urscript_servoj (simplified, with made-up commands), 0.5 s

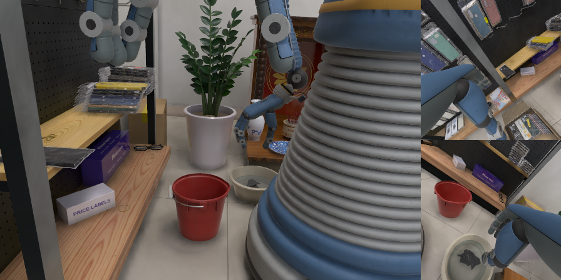R joints 49 35 24 84 -33 60 -22, 301 -401 250, 1 -1 -100, 99 11 1, 65, tips 26 29 198, 37 120 199, 7 120 200, -22 121 194. L joints 128 37 -27 138 -34 52 -15, 383 485 687, 0 0 -100, -100 0 0, 154, tips 26 17 196, 37 -167 198, 7 -168 200, -22 -169 194. Torso joints 187. Camera 314 841 712, 13 -93 -35, -99 -16 4
right: servoj([0.8600, 0.6050, 0.4125, 1.4726, -0.5752, 1.0450, -0.3814])
right: rq_move(147)
right: set_thumb([0.026, 0.029, 0.198])
right: set_index([0.037, 0.120, 0.199])
right: set_middle([0.007, 0.120, 0.200])
right: set_ring([-0.022, 0.121, 0.194])
left: servoj([2.2316, 0.6455, -0.4698, 2.4030, -0.5967, 0.9150, -0.2582])
left: rq_move(0)
left: set_thumb([0.026, 0.017, 0.196])
left: set_index([0.037, -0.167, 0.198])
left: set_middle([0.007, -0.168, 0.200])
left: set_ring([-0.022, -0.169, 0.194])
set_torso([0.187])

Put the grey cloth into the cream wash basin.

right: servoj([0.8676, 0.6110, 0.4083, 1.4819, -0.5845, 1.0384, -0.3754])
right: set_index([0.037, 0.121, 0.199])
left: servoj([2.2326, 0.6455, -0.4703, 2.4030, -0.5974, 0.9141, -0.2577])
